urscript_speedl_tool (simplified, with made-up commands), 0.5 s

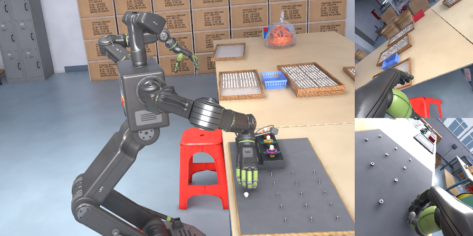R 204 789 1358, 0 100 0, -12 0 -99, 9, tips 15 35 124, 21 59 125, 4 60 125, -13 54 122, -28 56 109. L 0 561 2230, 0 100 0, -98 0 -21, 96, tips 15 12 123, 21 -106 124, 4 -106 125, -13 -107 122, -28 -104 102. Base. Camera 815, -3 35 94, 100 9 0

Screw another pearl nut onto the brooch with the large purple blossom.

right: speedl(in_tool([0.002, 0.000, 0.001, 0.00, 0.00, 0.00]), a=5)
right: rq_move(255)
right: set_thumb([0.000, 0.000, 0.000])
right: set_index([0.000, 0.000, 0.000])
right: set_middle([0.000, 0.000, 0.000])
right: set_ring([0.000, 0.000, 0.000])
right: set_little([0.000, 0.000, 0.000])
left: speedl(in_tool([0.000, 0.000, 0.000, 0.00, 0.00, 0.00]), a=5)
left: rq_move(0)
left: set_thumb([0.000, 0.000, 0.000])
left: set_index([0.000, 0.000, 0.000])
left: set_middle([0.000, 0.000, 0.000])
left: set_ring([0.000, 0.000, 0.000])
left: set_little([0.000, 0.000, 0.000])
set_base([0.000, 0.000, 0.000])
